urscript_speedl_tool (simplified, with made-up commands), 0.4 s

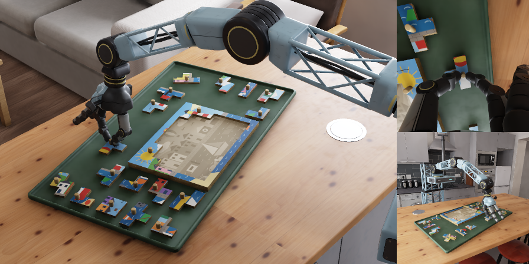R -280 1121 1550, -14 99 -7, -75 -6 66, 8, tips 0 -16 176, 30 119 162, 0 16 178, -30 118 163. Base. Camera 1160, -1 58 81, 100 3 0

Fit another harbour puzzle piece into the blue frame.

speedl(in_tool([0.003, 0.002, -0.026, 0.00, 0.00, 0.00]), a=5)
rq_move(255)
set_thumb([0.000, 0.000, 0.000])
set_index([0.000, -0.002, 0.003])
set_middle([0.000, 0.000, 0.000])
set_ring([0.000, -0.002, 0.003])
set_base([0.000, 0.000, 0.000])
